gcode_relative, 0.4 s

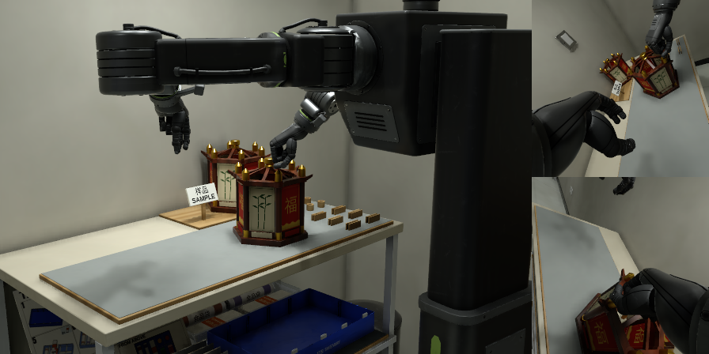R 445 4 199, 0 0 -100, 71 71 0, 0, tips 29 54 85, 17 36 54, 5 34 54, -8 32 50, -19 32 46. L 451 275 285, 0 0 -100, -76 65 0, 34, tips 13 -16 104, 20 -63 106, 5 -63 105, -8 -34 56, -18 -33 50. Base. Camera -704 883 507, 79 -57 -22, -58 -81 0

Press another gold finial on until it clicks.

T1 G91 G1 X-0.7 Y-0.3 Z-18.2
T2 G91 G1 X0.3 Y0.3 Z-0.2 A0.0 B0.0 C0.0 S33.5
